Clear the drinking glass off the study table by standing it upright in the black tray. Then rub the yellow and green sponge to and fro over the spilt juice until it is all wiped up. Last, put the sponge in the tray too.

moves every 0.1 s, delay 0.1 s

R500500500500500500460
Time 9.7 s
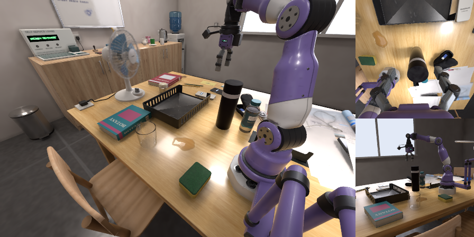C536 R545536385500600500561500579082

R493503496500503500460
R483509490500507500460
R471515484500512500500
R462519478499517500500
R460520477499517501500
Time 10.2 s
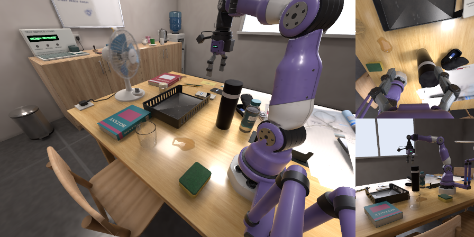C536 R533543379500600500574500567077

R462517479499516501463
R463515479499515503500
R461520477499517503500
R457524476499518503500
R455524475499519503500
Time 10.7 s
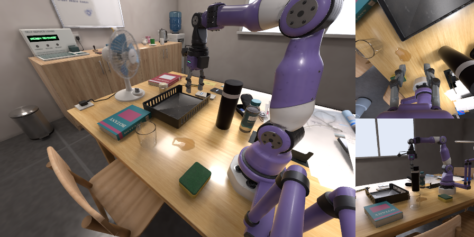C536 R511553367498600499591502540040

R455523475499519503500
R455523475499519503500
R455523475499519502500
R456523475499519502500
R459524477499518503500
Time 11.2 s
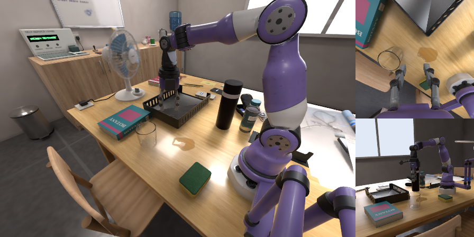C536 R487566353495600500600505505040

R471524484500512503500
R484523491500506502500
R493514497500503501500
hold
hold
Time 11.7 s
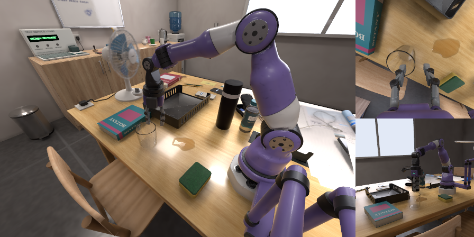C536 R478575348494600501600506493040

R500500500
R500502499
R499511498
R497520497
R498523498
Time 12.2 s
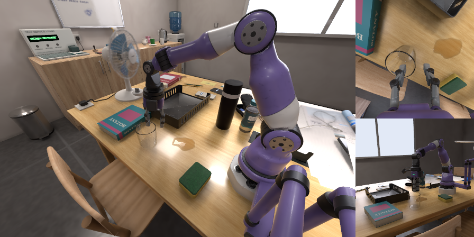C536 R478578348493600501600507493040

R500521499
R500513500
R500504500
hold
R500499500500500500460
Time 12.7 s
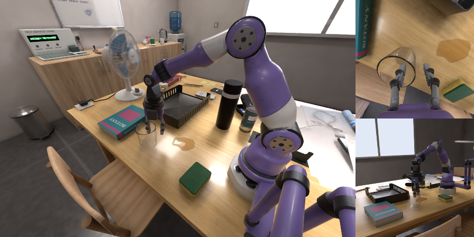C536 R478585347493600501600507493040

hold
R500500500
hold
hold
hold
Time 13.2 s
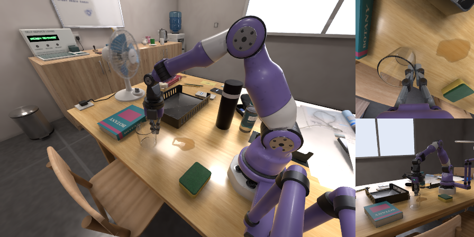C536 R478585347493600501600507493004

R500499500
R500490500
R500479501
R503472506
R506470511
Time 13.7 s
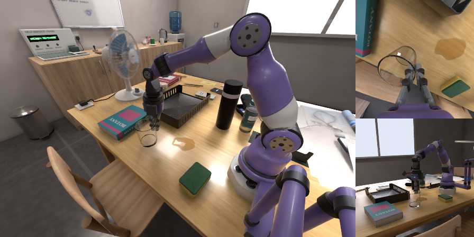C536 R478579348494600501600506493006

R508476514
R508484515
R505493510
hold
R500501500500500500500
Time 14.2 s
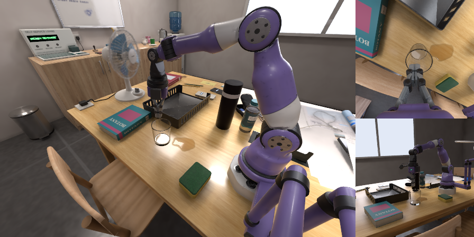C536 R481570354493600501600507493000

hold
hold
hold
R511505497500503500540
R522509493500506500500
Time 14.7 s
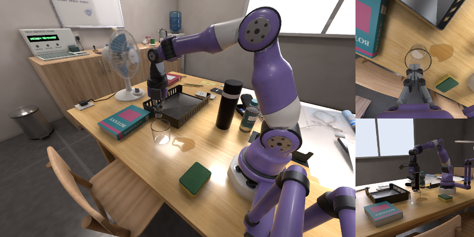C536 R483571353493600501599507491000

R525510492500506500500
R521509494500505500500
R513505496
R505502498500501499500
hold
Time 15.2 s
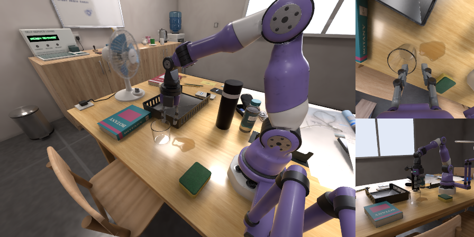C536 R492575351493600501598507484040

R499500500
hold
hold
hold
R500511500
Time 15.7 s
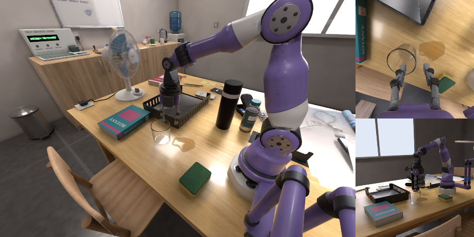C536 R492575351493600501598507484040

R500521500
R500524500
R500521500
R500512500
hold
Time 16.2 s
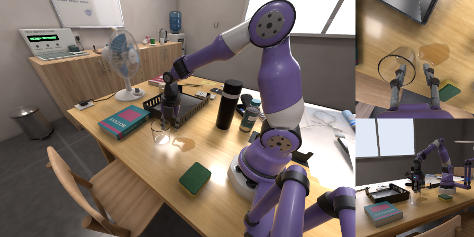C536 R492585351494600501598507484040

hold
R500500500500500500460
hold
hold
hold
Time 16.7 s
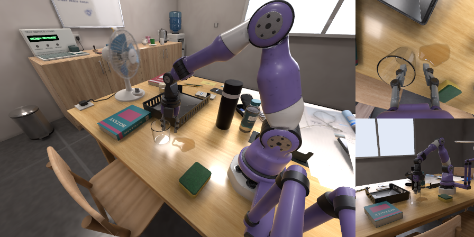C536 R492585351494600501598507484032

hold
hold
R500499500
R500490500
R501479501
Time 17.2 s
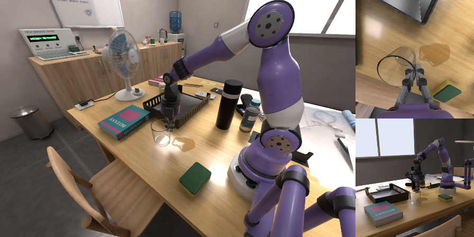C536 R492584351494600501598506484003

R502472506
R504470512
R505476516
R506484516
R504492510
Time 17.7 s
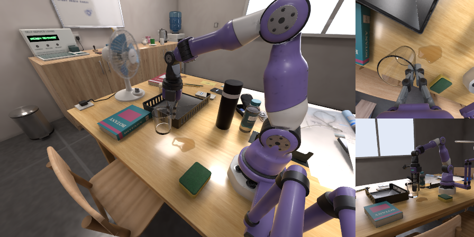C536 R494571357494600501598506484003

hold
hold
hold
R502490506500503501500
R505482515500506501500
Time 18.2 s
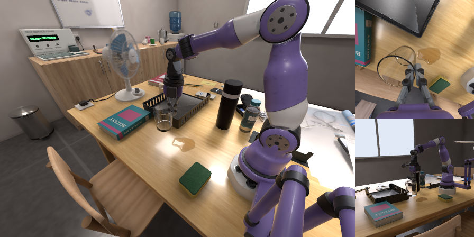C536 R495570358494600501598506483003

R510484529501511502500
R514492542501515502500
R517497548501517501500
R518500548502518501500
R517501549503519502500
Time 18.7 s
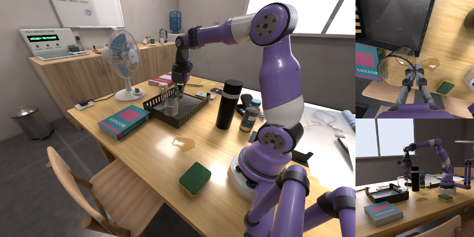C536 R503564380492600504589509456003

R517501549502518502500
R517500548502518501500
R517501549502518501500
R517502549503518501500
R516505547502517501500
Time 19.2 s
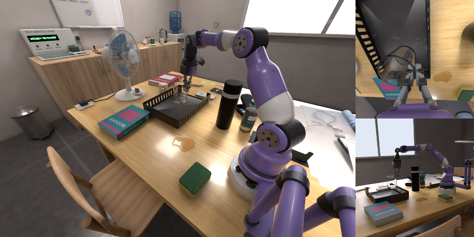C536 R512565407493599509569512429003

R511519534500512500500
R506533519498507499500
R502535508498503499500
R500532502498501498524
R499524500
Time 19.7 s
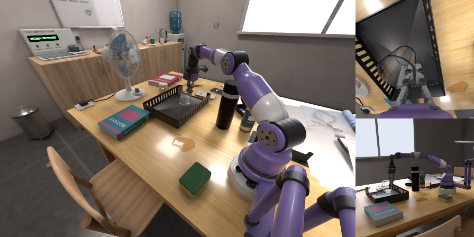C536 R516580416496600506560508420003

R499515500499500500500
R500506500
hold
hold
hold
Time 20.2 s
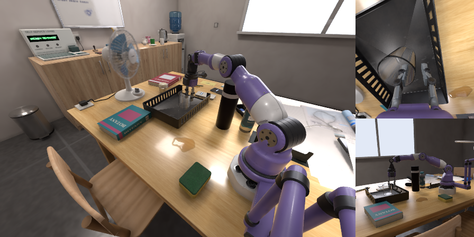C536 R516584416496600505560507420030

hold
hold
R500487500502500500500
R499474498503500501500
R499470487502499501500
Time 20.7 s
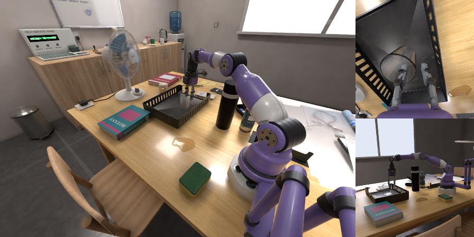C536 R516579416495600508560509420030

R500475474501499500540
R499489461500499499540
R499503451499498498540
R500510446499497497540
R500511445499498497540
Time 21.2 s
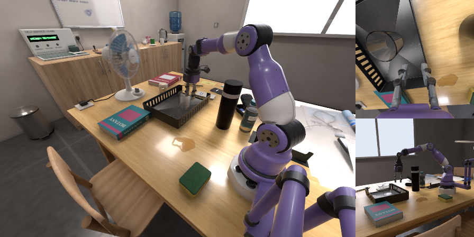C536 R515574394497600509563509422042

R500511445499498498540
R499511444498498498500
R499511444498498498500
R499511445498497498500
R499511445498497497500
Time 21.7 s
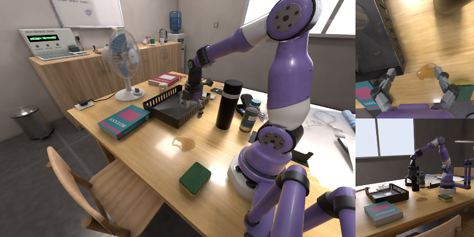C536 R515580364500600509566507425082

R499511444
R500511444499498498500
R500511445499497498500
R499511445498498498500
R499511444498498498500
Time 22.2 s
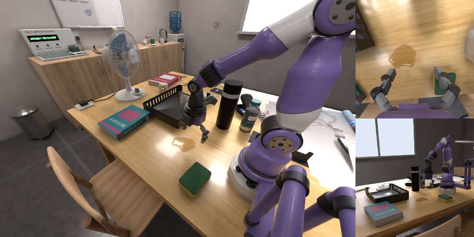C536 R514586334504600509569504428082

R499511444498498498500
R499510446498498498500
R500508456498498498500
R500506468498498498500
R500504482
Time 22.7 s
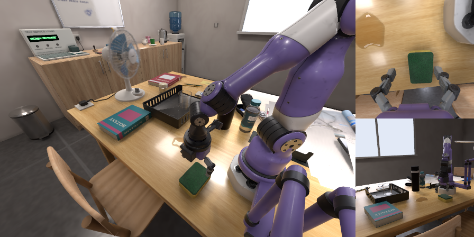C536 R514591309507599509572501431082

R500502493
hold
hold
R500508496
R500516493
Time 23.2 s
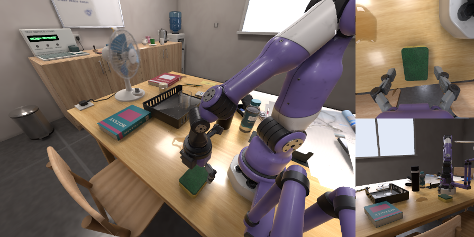C536 R514593307507599508572500431082

R500518495
R500516499
R500509500
hold
R500500500
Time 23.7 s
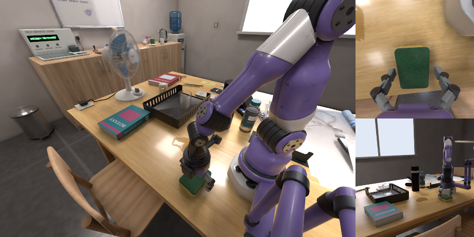C536 R514599305507599508572500431082

R500500500500500500463
hold
hold
hold
hold
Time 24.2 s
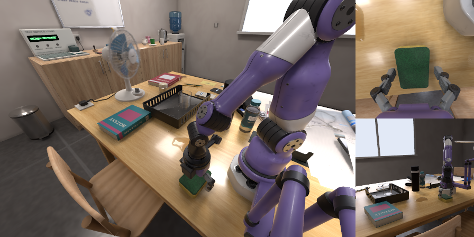C536 R514599305507599508572500431074

hold
hold
hold
R500501500
R500495500
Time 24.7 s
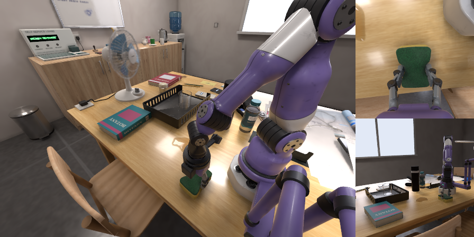C536 R514599305507599508572500431047

R500489500
R500487500
R500488500
R500493500
hold
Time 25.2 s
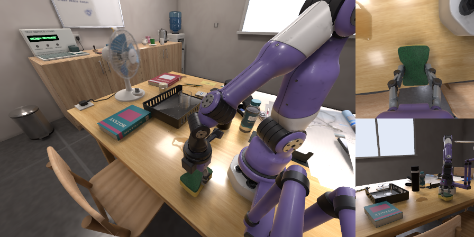C536 R514593305507599507572500431046

hold
R496501510500504500500
R491501520500509500500
R486500529500514500500
R483500536501517500500
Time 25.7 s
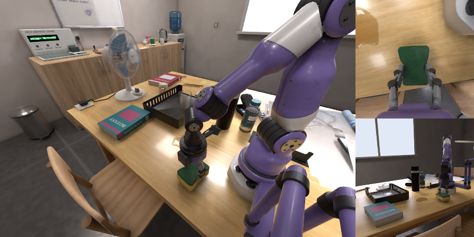C536 R510593313508599506563499422046

R482501540501518500500
R481501540501518500500
R482502540501518501500
R483504538501517501500
R487511527501512500500
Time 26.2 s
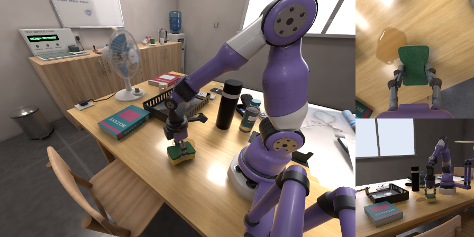C536 R501594333510599503537499407046

R494516516501507500500
R508511510501503501500
R522504509
R533502510
R538502511
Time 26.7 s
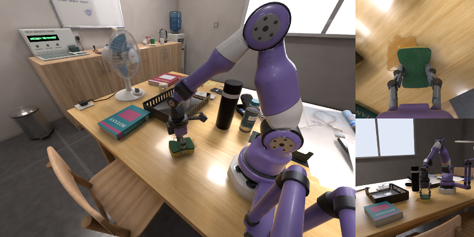C536 R507598341509600503528500404047

R535501509
R525501507
R504502503
R482502498
R467501496
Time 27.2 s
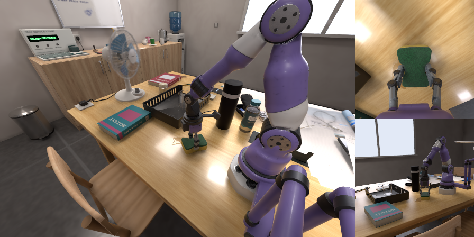C536 R515598344510599503528500404047

R461501495
R465501495
R474501497
R494501506
R514501515
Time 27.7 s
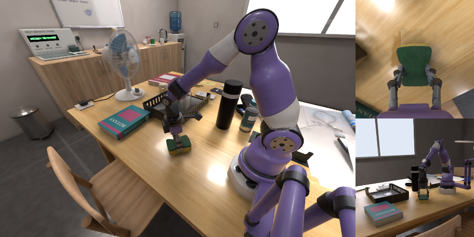C536 R500598343511599503528500404047

R527501522
R533501525
R530502523
R522502518
R502501509
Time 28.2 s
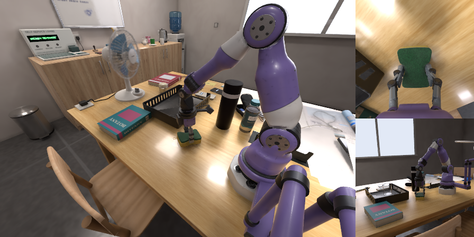C536 R514598355509600502528500404047

R481501500
R467501496
R461501495
R464502495
R474502496
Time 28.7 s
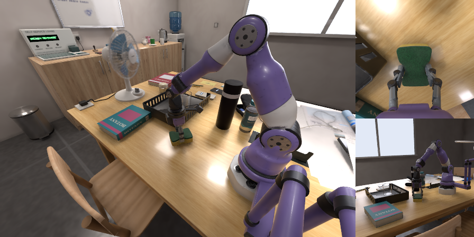C536 R498598354511599503528500404047

R494501500
R513501505
R524501508
R530501508
R532501508
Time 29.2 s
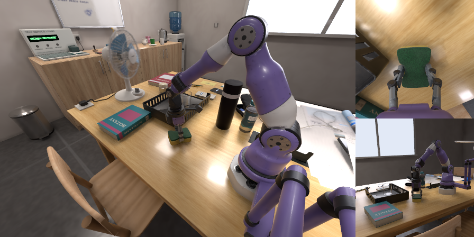C536 R503598356510599503528500404047

R530501508
R521496506
R512489503
R505477502
R501466503
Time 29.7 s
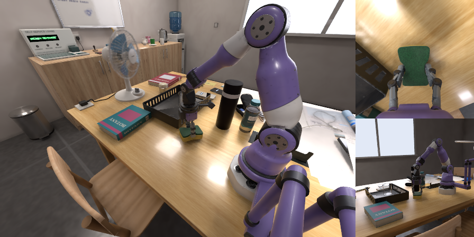C536 R514593359510599503528500404046

R495460510
R491461518
R490471520
R492482517
R495491510
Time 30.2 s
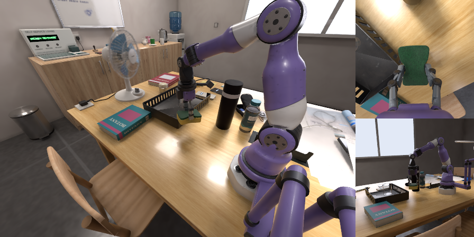C536 R511575367510599503528500404046

hold
hold
hold
R495500510500496500500
R490500521500491500500
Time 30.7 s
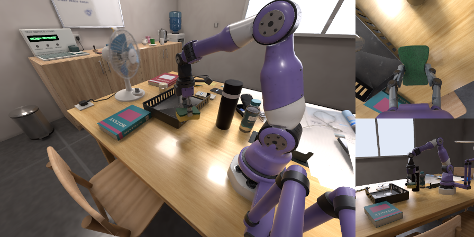C536 R509575370510599503530500405046

R486500530500486500500
R483500536501483500500
R482500539501482500500
R481500539500481501500
R481504537500481502500
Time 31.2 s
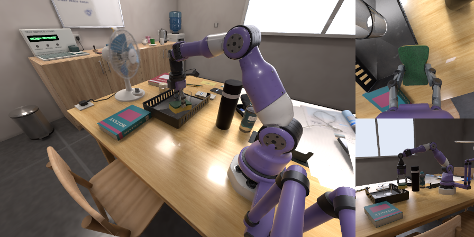C536 R500575389509600505558499418046

R483509535499483503500
R487521528500487501500
R492535518503492499500
R495539509503496498500
R498535503502499500529
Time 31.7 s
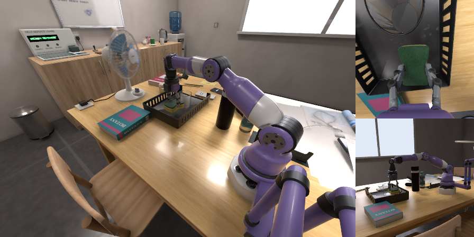C536 R495588401508599507573499432046

R499526501
R499517500
R500509500500500500500
hold
hold
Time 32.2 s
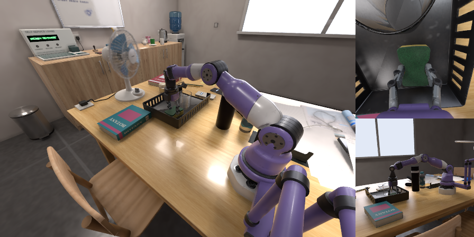C536 R494596401507599508573500432047

hold
hold
R500501500
hold
hold
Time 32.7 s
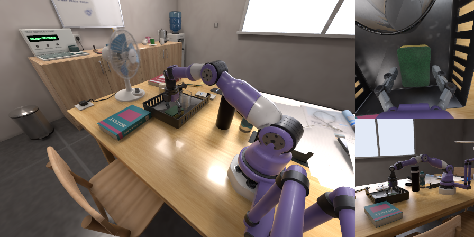C536 R494597401507599508573500432075

R500488500
R500474500
R500462499498500502500
R502455496497500503500
R508454489497500503500
